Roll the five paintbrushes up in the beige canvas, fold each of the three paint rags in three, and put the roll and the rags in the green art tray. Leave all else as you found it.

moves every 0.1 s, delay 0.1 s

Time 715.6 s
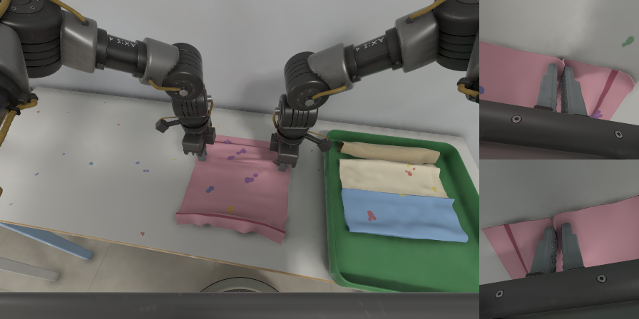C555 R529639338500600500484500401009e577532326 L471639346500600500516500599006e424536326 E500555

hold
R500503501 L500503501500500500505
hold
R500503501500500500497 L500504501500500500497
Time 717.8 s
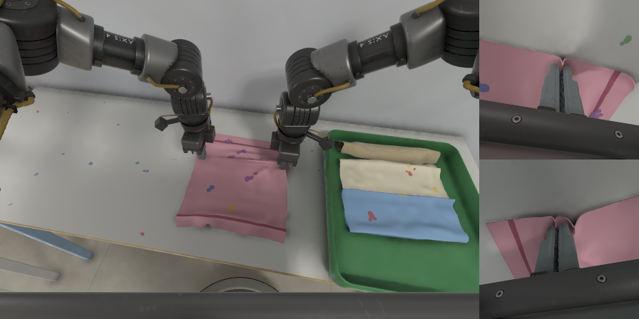C555 R529636337500600500484500401002e578530324 L471637345500600499516501599002e423534325 E500555

R500470494 L499470494
R499468492 L498468493
R499466491e503473491 L498465492
R498465490e502472490 L498465491
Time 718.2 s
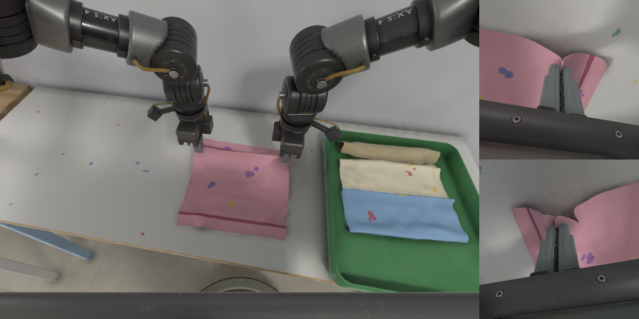C555 R529623334500600500483500401002e580519322 L470623343500600500516500599002e419524322 E500555

R498465490e503472489 L499465491
R498465490e504474489 L498465491e496473490
R499465491e504474488 L498465491e495473489
R499465491 L498465492e495474488
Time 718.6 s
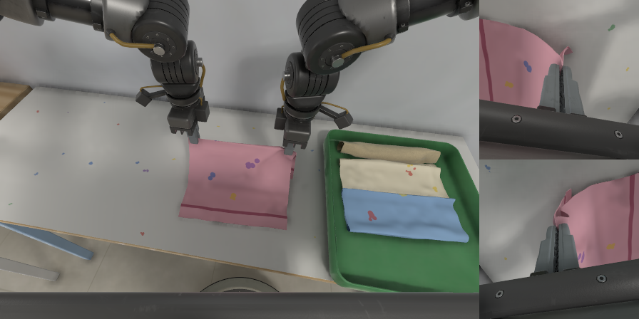C555 R528609331500600500483500401002e581508317 L470609340500600500516500599002e417513319 E500555

R499464491 L498464492
R499464492 L499463492
R499463492 L499463493
R499463492 L499464493
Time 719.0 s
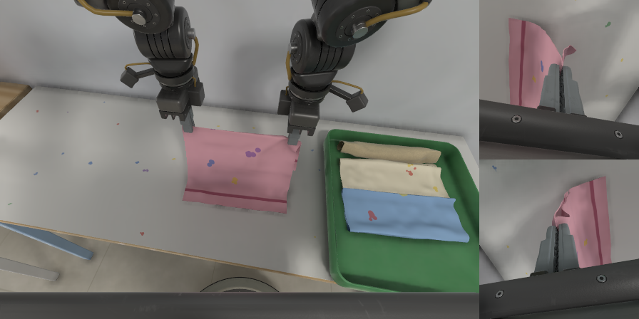C555 R528595327500600500483500401002e583499312 L469595336500600500516500599002e415503314 E500555

R498463492 L498463492
R498463492e502475482 L498463492e498474484
R499463492e501475481 L499463492e501468479
R499463492 L499464493e503467477
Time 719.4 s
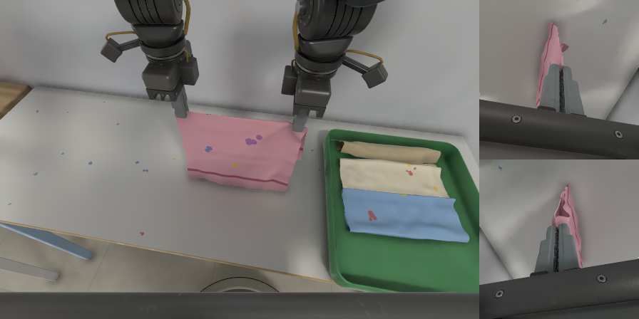C555 R527580324500600500483500401002e584489305 L469580333500600500516500599002e414493307 E500555

R499464492 L499463493
R499466493 L499465493
R499477495 L499477495
hold
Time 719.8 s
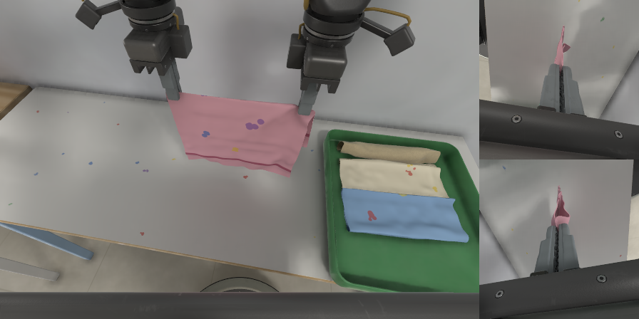C555 R527566321500600500483500401002e585483299 L468567331500600500516500599002e414485300 E500555

hold
hold
hold
hold
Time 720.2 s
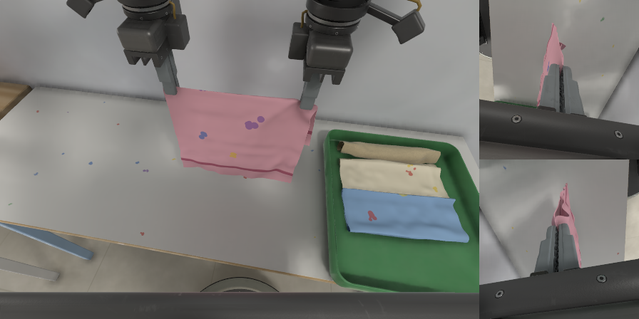C555 R527566321500600500483500401002e585482298 L468566330500600500516500599002e414485300 E500555

hold
hold
hold
hold
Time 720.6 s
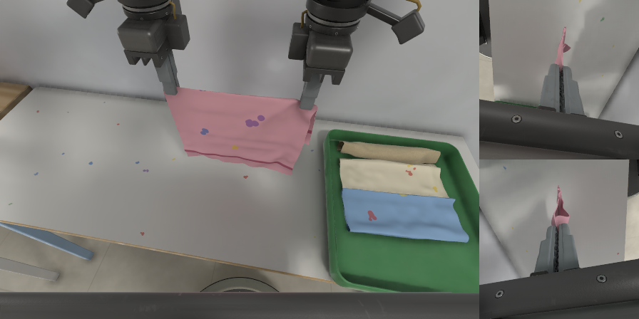C555 R527566321500600500483500401002e585482298 L468566331500600500516500599002e414485300 E500555

hold
hold
hold
hold
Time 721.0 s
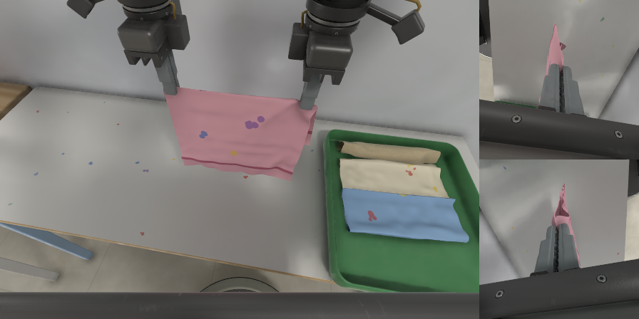C555 R527566321500600500483500401002e585482298 L468566331500600500516500599002e414485300 E500555

hold
B500500498
B500500491
B500500479
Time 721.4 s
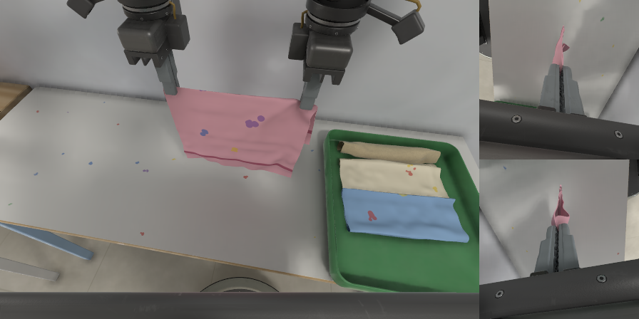C555 R527566321500600500483500401002e585482298 L468566331500600500516500599002e414485300 E500555

B500500465
R503500500 L502499500 B500500453
B500500443
L502499500 B500500434
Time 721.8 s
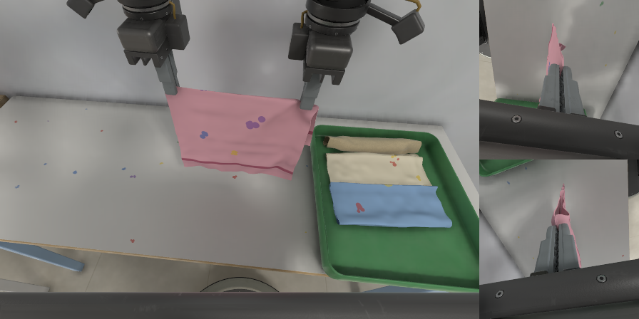C555 R527566321500600500483500401002e587483296 L469566331500600500516500599002e416485302 E500555

L501500500 B500500427
R501499499 B500500422
B500500418
B500500418
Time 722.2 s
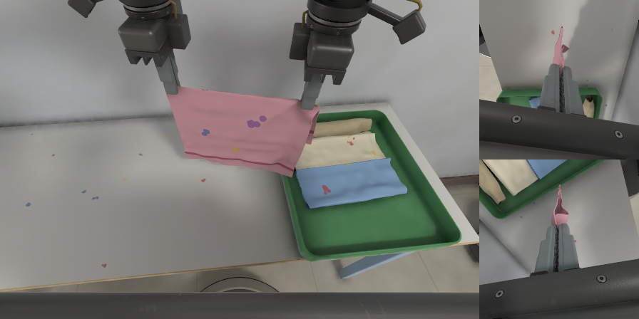C555 R527566321500600500483500401002e585483298 L469566331500600500516500599002e415485300 E500555

B500500420
B500500424
B500500429
B500500438
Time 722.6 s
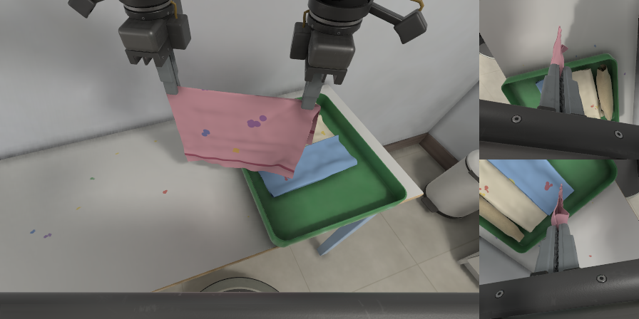C555 R527565321500600500483500401002e587482296 L469566331500600500516500599002e417485302 E500555

B500500447
R499500500 B500500457
B500500470
R498500500 L498500499 B500500484
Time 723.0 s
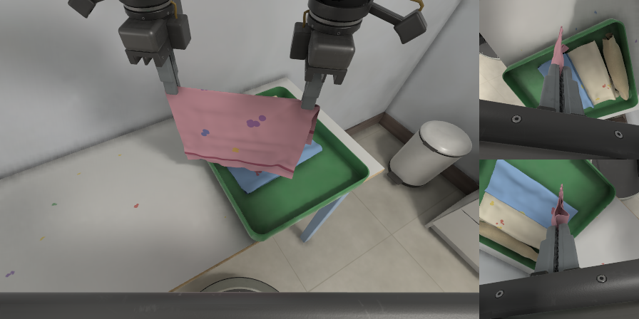C555 R527565321500600500483500401002e585482298 L469566331500600500516500599002e414485300 E500555

L497500499
hold
hold
hold
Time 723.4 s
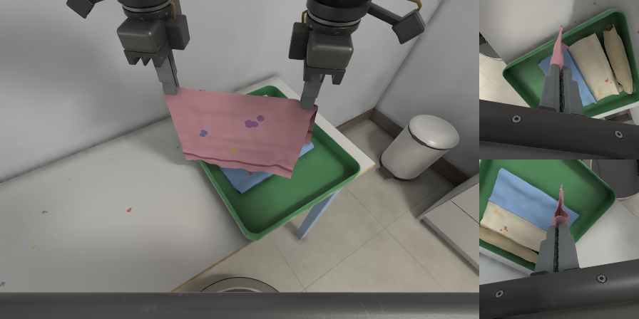C555 R527565321500600500483500401002e585482298 L468566331500600500516500599002e414485300 E500555

hold
hold
hold
hold
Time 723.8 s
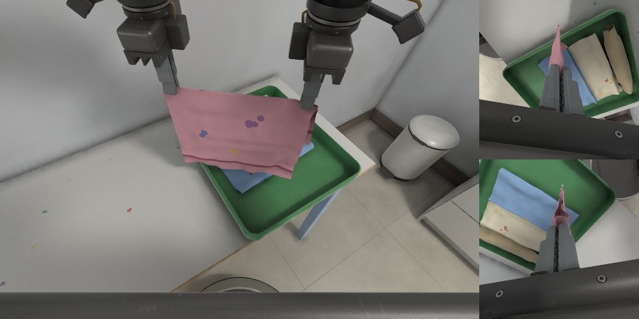C555 R527565321500600500483500401002e585483298 L468566331500600500516500599002e414485300 E500555

hold
hold
hold
hold
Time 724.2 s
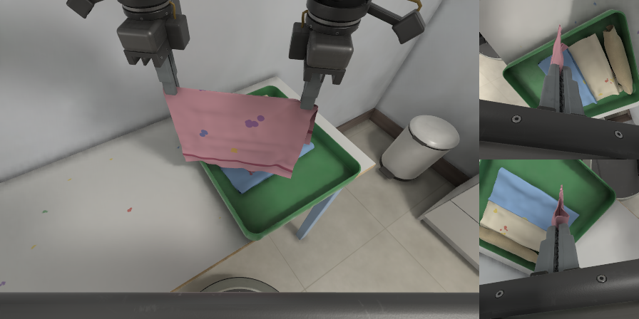C555 R527565321500600500483500401002e585482298 L468566331500600500516500599002e414485300 E500555

hold
hold
hold
R506501505500496500500 L505500497500496500500
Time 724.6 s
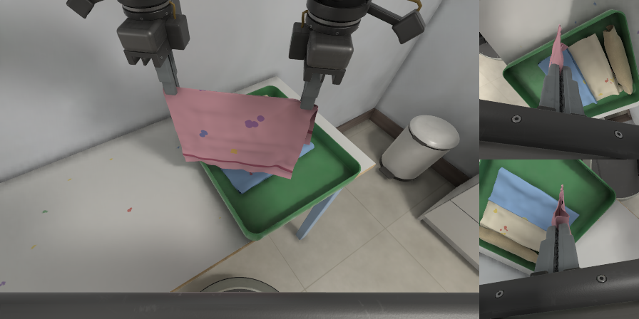C555 R527565321500600500483500401002e585482298 L468566331500600500516500599002e414485300 E500555

R512501511500491500500 L511501494500491500500
R516502515500488500500 L514501491500489500500
R517502516500488500500 L515501491500489500500
R516502515501489500500 L515501491500489500500
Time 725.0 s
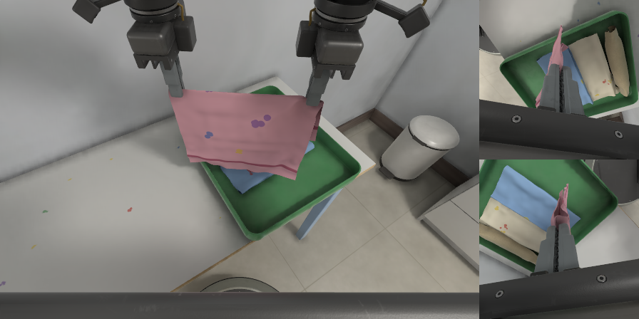C555 R531566325500600500495500400002e588484298 L472566328500600500505500600002e417485301 E500555

R514501515501489500500 L515502492500488500500
R514501515500489500500 L515502492500488500500
R514502515500488500500 L515501492500489500500
R514502515500489500500 L516501492500489500500
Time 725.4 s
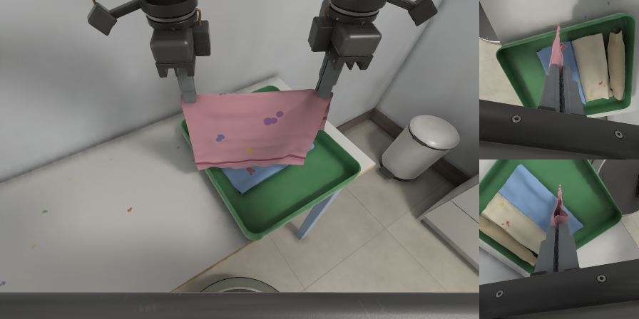C555 R536567331500600500508500400002e590484298 L478567326500600500491500600002e420486302 E500555

R513502515501489500500 L517502492500489500500
R512501514500489500500 L517502492500488500500
R512502514500488500500 L517502492500489500500
R512502514500489499500 L518502492500489499500
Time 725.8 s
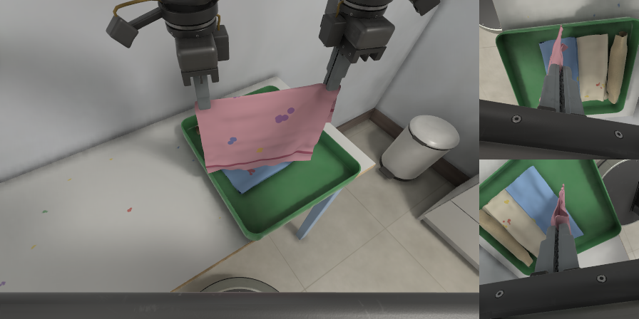C555 R541567336499600500523500403002e592485299 L484567322500600500476500597002e425486304 E500555

R511502515501489499500e498499500 L519502492500489499500
R510501514501489499500e498498499 L519501492500488500500
R510501514501488500500e499500500 L519501492500489500500
R510501514500489500500e499501501 L520502492500489500500
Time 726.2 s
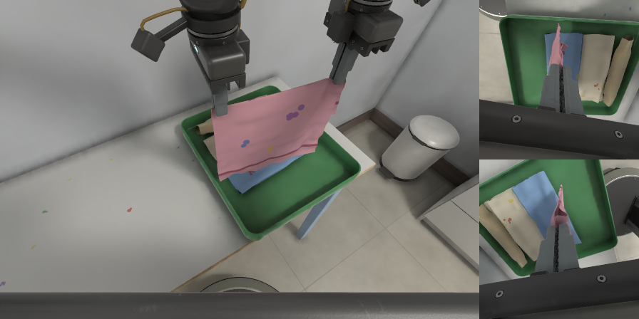C555 R546568342500600500538500408002e591486299 L491568319500600500462500592002e431487305 E500555

R510502514500489500500 L520502493500489500500
R509502514500489500500 L520502494499489500500
R508502512500489500500 L519502493499489500500e517500499
R506501508500493500500 L513501495500493500500
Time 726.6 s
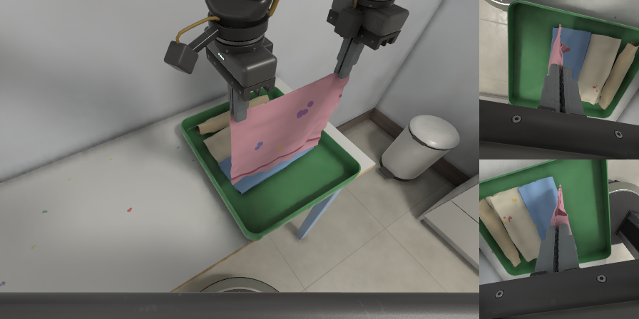C555 R550569348500600500552500414002e590486300 L499569317500600500448500585002e438488305 E500555

hold
hold
hold
hold
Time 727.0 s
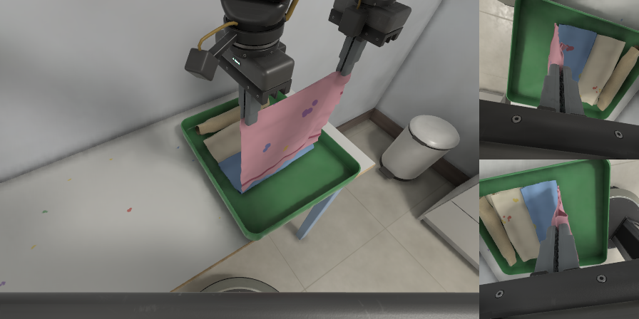C555 R551569350500600500557500418002e590487300 L503569316500600500443500582002e442487305 E500555

hold
hold
hold
hold
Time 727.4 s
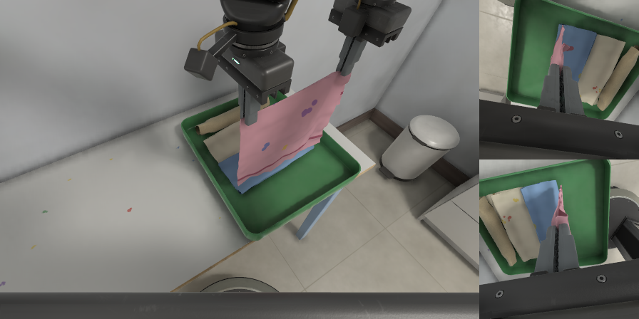C555 R551569350500600500557500418002e590486300 L502569316500600500443500582002e442488305 E500555

hold
R501500500
hold
hold
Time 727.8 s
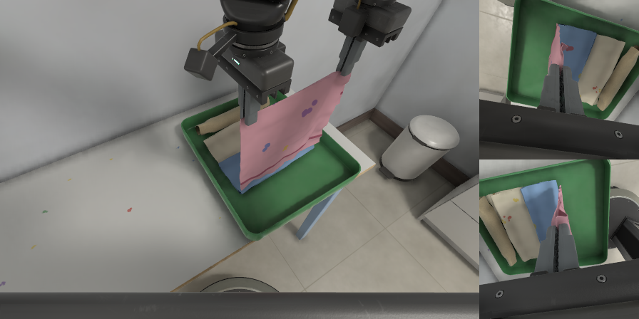C555 R551569350500600500557500418002e590487300 L502569316500600500443500582002e442488305 E500555

hold
hold
hold
hold
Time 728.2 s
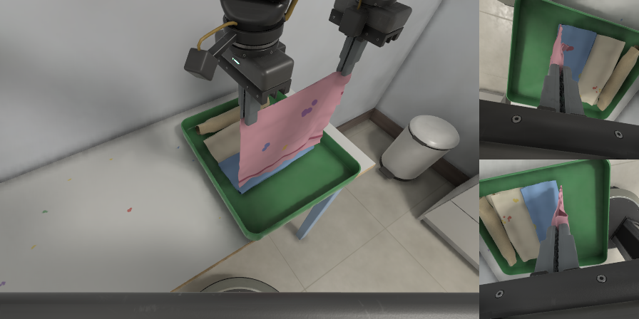C555 R551569350500600500557500418002e590487300 L503569316500600500443500582002e442488305 E500555

hold
hold
R500510499 L499510501
R500520499500501500500 L498521503500501500500
R500528499500502500500 L497528504500503500500
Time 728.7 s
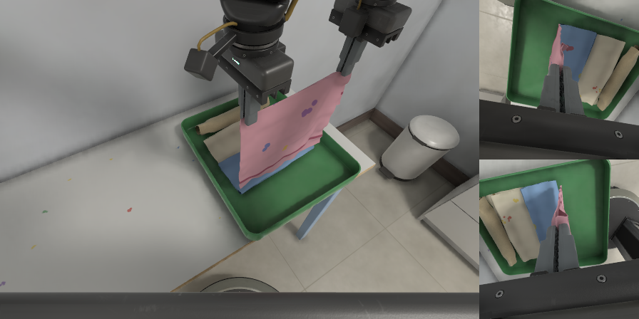C555 R551571350500600500557500418002e591489302 L502571316500600500443500582002e442490307 E500555

R502527500500503500500 L498527504
R505526493 L502525496
R508522486 L507522487
R512518480 L512518480500500500500
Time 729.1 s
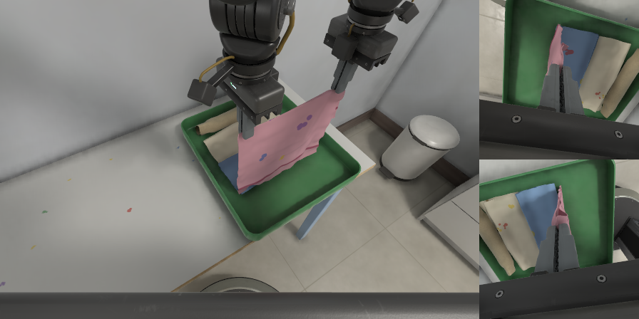C555 R552582348500600500554500416002e596494304 L502582316500600500445500584002e443496310 E500555

R514516478 L514516478
R515515478e525512496 L514515478
R514515479e524513496 L514515478
R513515480 L513515479
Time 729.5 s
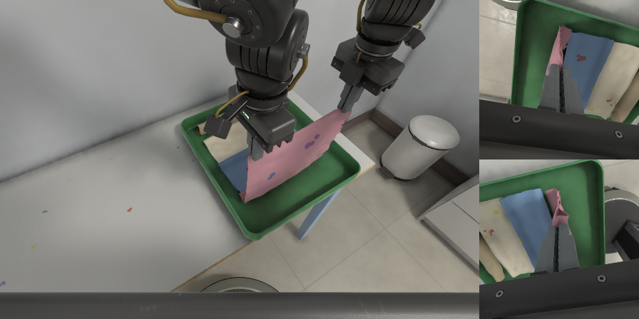C555 R558589340500600500554500416002e605498303 L508588308500600500445500584002e450500312 E500555

R512515481 L512516480
R511516482 L511516482
R511516482 L510516482e518508500
R511516482 L510516483e518507499
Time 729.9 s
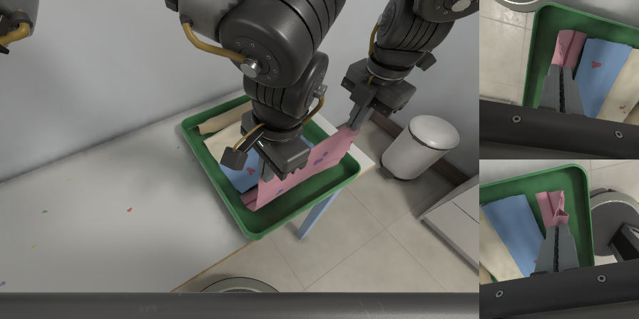C555 R562595332500600500554500416002e611502301 L513595300500600500445500584002e457503313 E500555

R511516482 L511517482
R511517483 L511518483
R510518485 L509517485
R509518487e513517499 L508518487
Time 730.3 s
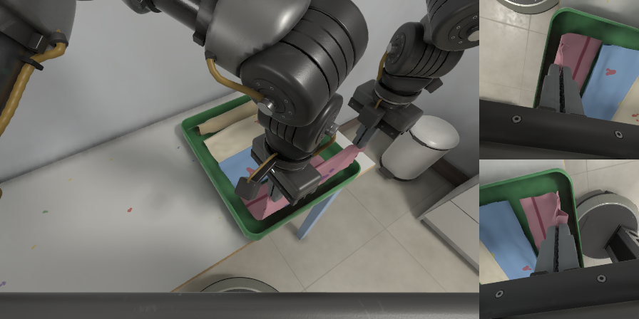C555 R567601326500600500554500416002e617506300 L517601294500600500445500584002e464508313 E500555

R508518487e514521500 L508518486
R508518486 L508518486
R508517487 L508516486
R506511491 L505511491
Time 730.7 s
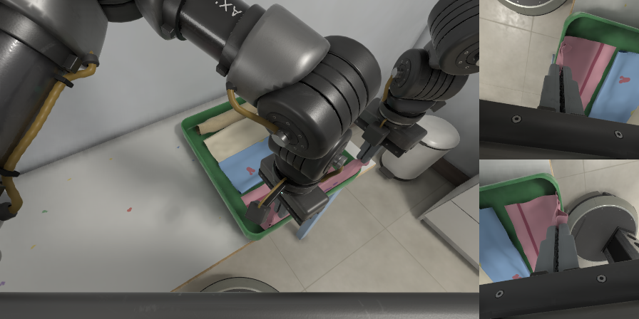C555 R569607321500600500554500416002e621511300 L520607289500600500445500584002e469511312 E500555

hold
R500500500
L499500500
hold
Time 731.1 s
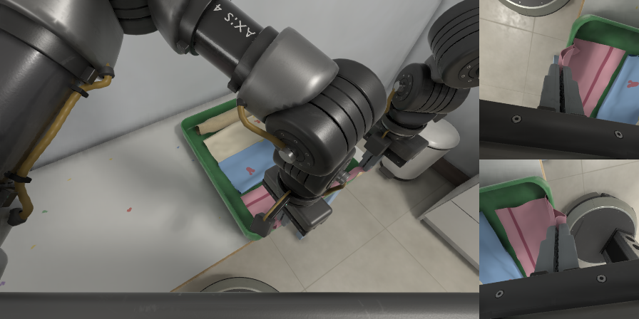C555 R571610319500600500554500416002e622514299 L521610287500600500445500584002e472513312 E500555

hold
hold
R496501505 L495501506500501500500
R492502510500501500500 L490502512
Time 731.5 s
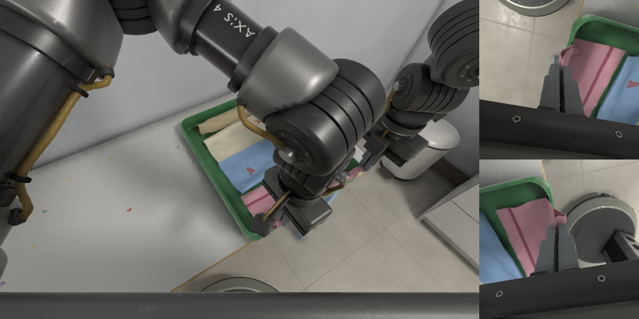C555 R571610319500600500554500416002e622514300 L521610287500600500445500584002e471514312 E500555

R489503514500502500500 L487503516500502500500
R489504514 L487504516
R491506512499501499500 L490506514498501499500
R493507510497500498500 L492508511497500498500
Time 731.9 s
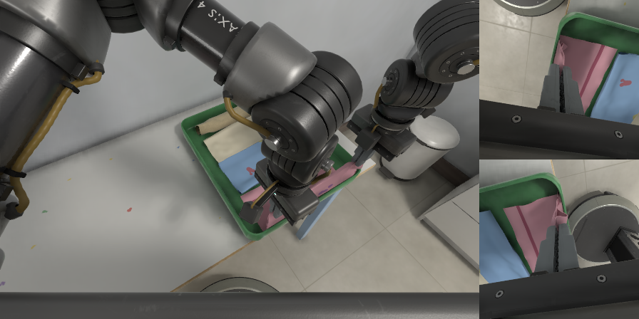C555 R568611323500600499553500415002e618514303 L517611292500600500447500585002e467514314 E500555

R493507511497500497500 L493507511496500498500
R493506511497500498500 L492506511496500498500
R493504511497500498500 L493504511497500498500
R494503511497500498500 L494504510497500498500
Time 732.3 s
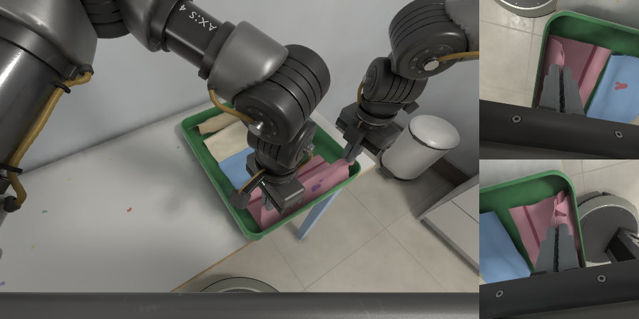C555 R564614328503600495552494415002e611516309 L514614297503600495448506585002e458518319 E500555

R493506512497500498500 L493506511497500498500e484505506
R492509513497500498500 L491508513496500498500
R491510514496500497500 L490510514496500497500
R491510514496500497500 L491510514496500497500
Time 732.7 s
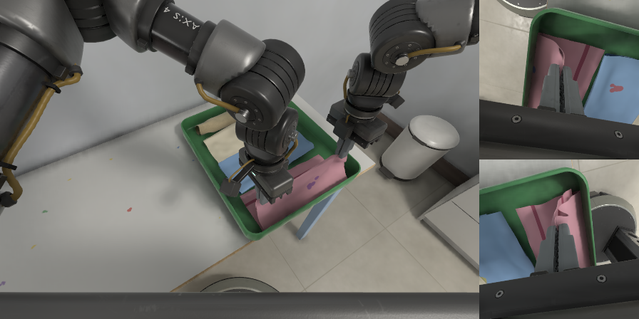C555 R561617333505599490552489415002e603518314 L511617302506599490448511585002e451522322 E500555

R492511513496500497500 L492511513496500498500
R493513512497500498500 L493513512496500498500
R494514511497500498500 L493514512496499498500
R494514511497500498500 L493514511496499498500
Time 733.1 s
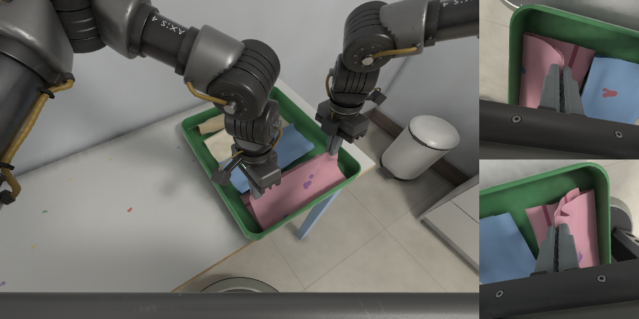C555 R558622338509599485551483416002e595522319 L508622307509598485448517584002e445527324 E500555

R494514510497499498500 L493513510497500498500
R495513509497499498500 L494513508498500498500
R496513507498500498500 L496513507498500498500
R496513507498500498500 L496514507498500499500
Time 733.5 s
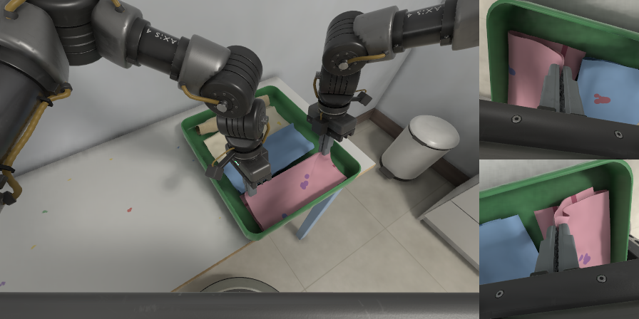C555 R556627342511597481552478417002e588527322 L505627311512598481449522583002e441532325 E500555

R495515507 L495515507
R495515508 L495515507
R497511505 L497511505
Re496501501
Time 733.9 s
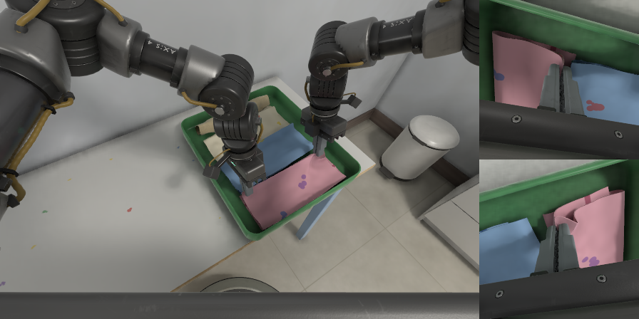C555 R554633345513597479551476418002e584531324 L504633313512597480449524583002e440537326 E500555

hold
hold
hold
hold
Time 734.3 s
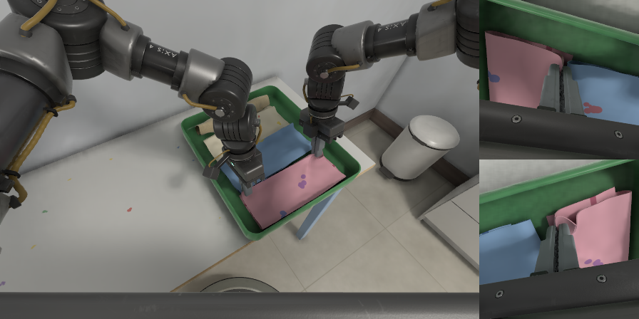C555 R554633345513597480551476417002e583531324 L504633314512597480449524583002e440537326 E500555

R499500502500500500510 L499500501499500500510e499497500
R499500502500500500511 L498499502499500500511
R498500503 L498499503
R498499503499500500507 L498499503500500500516
R498499503 L498500503
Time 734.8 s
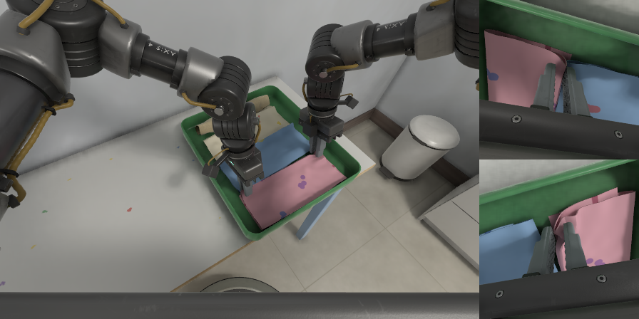C555 R554633346513597480551476417019e582531324 L503633315512597479449524582019e440536326 E500555

R498499503500500500504 L498499503500500500504
R495498506 L496498506
R493494509501500500506 L494494509501500500506
R494484508502500502500 L494484509503500501500
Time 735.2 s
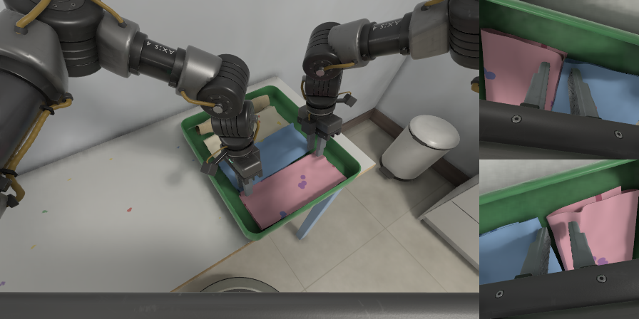C555 R552633348513597479551476418030e579531325 L502632317512597479449524583030e438535326 E500555

R497473505505500503500 L497473505505500502500
R502469497507500504500 L502469497507500504500
R506471490507500504500 L506472490507500505500
R508474488507500505500e533477484 L507474488507500505500e519471491
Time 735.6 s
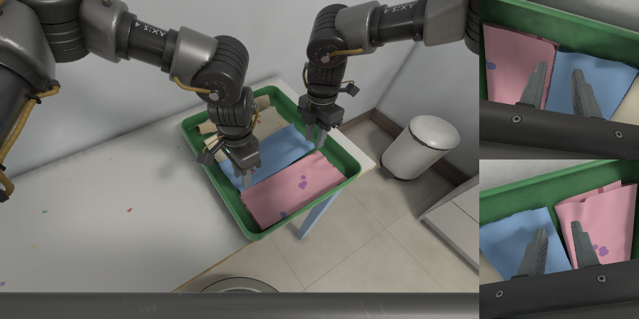C555 R552623349509599486552483416030e588523321 L501623318509599486448517584030e440526324 E500555

R507476490507500505500 L506476490507500505500
R504485493505500503500 L504484493505500503500
R501493497
hold
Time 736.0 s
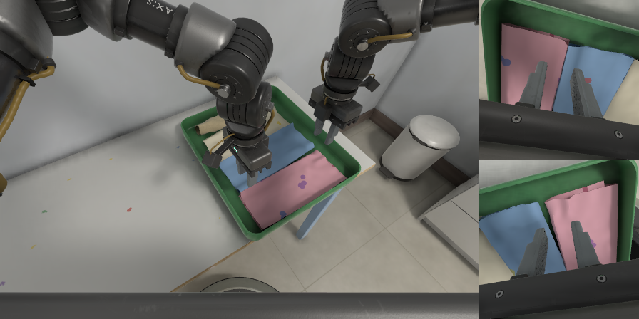C555 R554615345504600494553493415030e595518317 L503615314504600494448507585030e445518322 E500555

hold
R500500500
R503500493500500500495 L505500495500500500495
R507500482501501501500 L513500486501501501500
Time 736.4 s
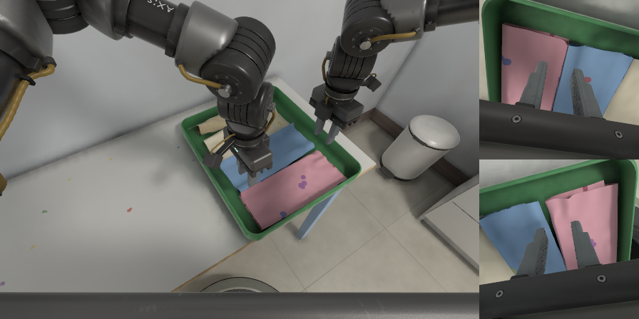C555 R554615345504600494553493415030e596517317 L503615314504600494448507585030e446518321 E500555

R509501474502501502500 L519501479502502501500
R510502470502500502495 L522502477503502502495
R510502470502500501500 L522502477
R510502470502500501495 L521502477502501501495
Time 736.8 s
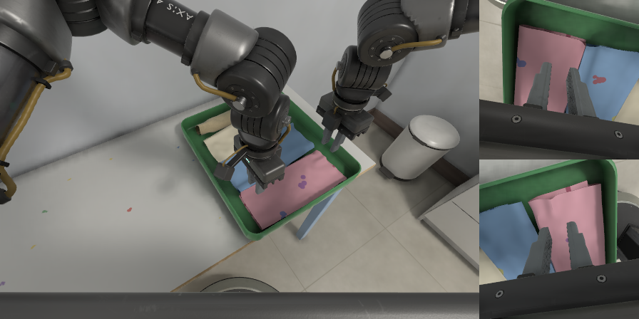C555 R557616336502600496552496415020e605518313 L510616307502600497449504586020e456518319 E500555

R510501470502500501500 L520501477502501501500
R510501470502500502495e520497487 L520501477503502501495
R510504471e516500490 L521504478
R510508472501500501497 L520508478501501501497
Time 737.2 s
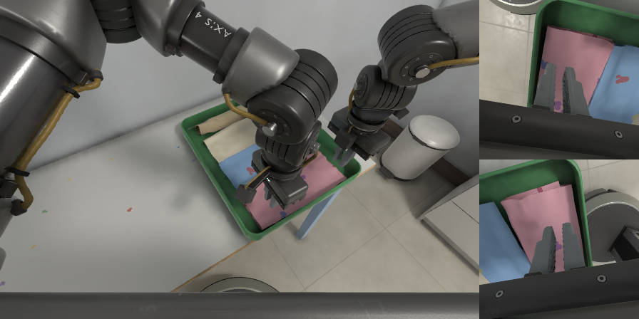C555 R561617324500600500552500415010e613517308 L519616298500600500451501587010e468519316 E500555

R510512473500500500500 L519512479
R510512474500500500497 L518512479500500500497
R508515478 L515515483e518527498
R505520487 L509520489e509540505
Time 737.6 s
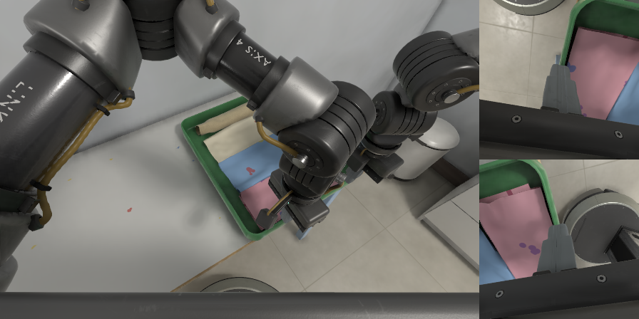C555 R565620315500600500552500415000e617520306 L525620291500600500451500587000e476522313 E500555

R502524496 L503524496e503547508
R500526500 L500526500e500543507
R499520499e499520506 L499521500e499533504
R500511499e502514502 Le499518501
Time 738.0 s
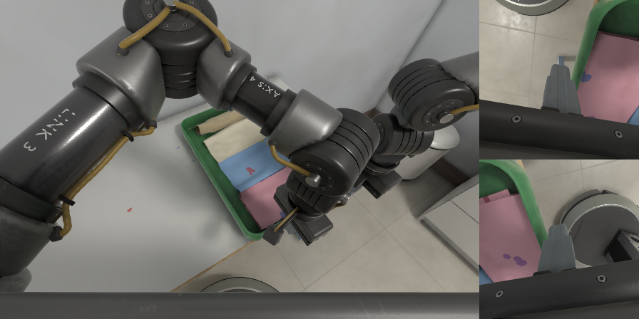C555 R566631311500600500552500415000e618530308 L528630288500600500451500587000e478542315 E500555

L500502499
hold
hold
hold
